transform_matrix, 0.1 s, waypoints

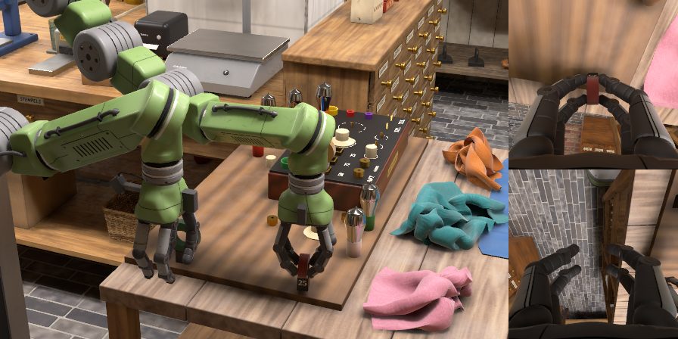R 503 -181 152, 0 0 -100, 0 100 0, 40, tips 18 -28 146, 18 28 146, -18 28 146, -18 -28 146. L 655 33 64, 0 0 -100, 99 17 0, 14, tips 19 14 147, 18 -16 147, -18 -15 147, -18 15 147. Base. Camera 1036 -1121 821, -34 84 -43, 93 38 0
right matrix: -1.000 0.000 -0.002 0.503 0.000 1.000 0.000 -0.181 0.002 0.000 -1.000 0.152; gripper: 0.040; thumb: 0.018 -0.028 0.146; index: 0.018 0.028 0.146; middle: -0.018 0.028 0.146; ring: -0.018 -0.028 0.146
left matrix: -0.172 0.985 0.002 0.655 0.985 0.172 0.001 0.033 0.001 0.003 -1.000 0.064; gripper: 0.014; thumb: 0.019 0.014 0.147; index: 0.018 -0.016 0.147; middle: -0.018 -0.015 0.147; ring: -0.018 0.015 0.147
base: 0.000 0.000 0.000

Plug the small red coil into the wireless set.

right matrix: -1.000 0.000 -0.001 0.503 0.000 1.000 0.000 -0.180 0.001 0.000 -1.000 0.152; index: 0.018 0.028 0.147; middle: -0.018 0.028 0.147; ring: -0.018 -0.028 0.147
left matrix: -0.173 0.985 -0.006 0.655 0.985 0.173 0.004 0.033 0.005 -0.005 -1.000 0.064; gripper: 0.000; thumb: 0.019 -0.023 0.123; index: 0.018 0.032 0.111; middle: -0.018 0.031 0.112; ring: -0.018 -0.030 0.113
base: 0.000 0.000 0.001
